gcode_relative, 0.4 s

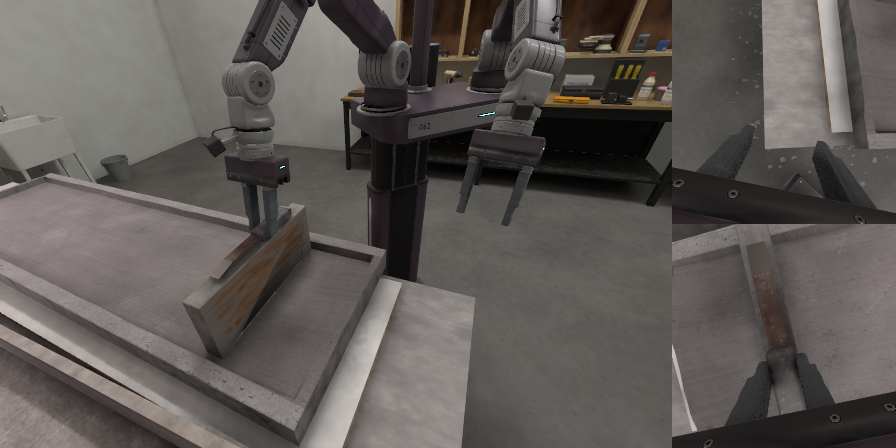R 306 -589 207, 12 -12 -98, -72 -69 0, 31. L 471 -195 223, 22 -36 -91, -86 -51 0, 70. Camera 832 -608 540, -79 26 -56, 35 93 -7

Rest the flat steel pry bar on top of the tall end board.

T1 G91 G1 X0.7 Y-0.1 Z-1.3 A0.0 B0.0 C0.0 S62.5
